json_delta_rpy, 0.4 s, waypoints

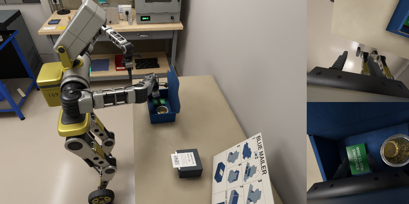R 502 79 35, 27 -1 -96, -5 -100 0, 54. L 329 270 150, 0 0 -100, 0 -100 0, 60. Base. Camera 267 -887 945, 15 72 -68, 98 -20 0

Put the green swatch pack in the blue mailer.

{"right": {"position": {"x": 0.3, "y": -0.1, "z": -4.8}, "rotation": {"roll": 0.0, "pitch": -0.1, "yaw": 0.0}, "grip": 0.40}, "left": {"position": {"x": -0.1, "y": 0.0, "z": 0.0}}}
